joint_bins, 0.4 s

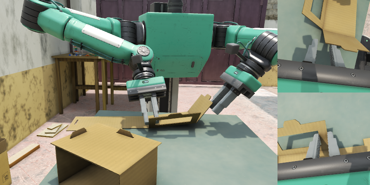R joints 107 54 -123 128 -143 62 -76, 584 -241 38, 70 1 -71, -13 -98 -14, 17. L joints 87 24 -90 89 -67 60 -37, 589 -57 65, -15 -59 -79, -99 12 10, 26. Torso joints 554. Camera 1132 -382 254, -95 18 -24, 19 98 1

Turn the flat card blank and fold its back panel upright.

128 128 128 128 128 128 128 34 131 101 128 91 153 163 141 60 128
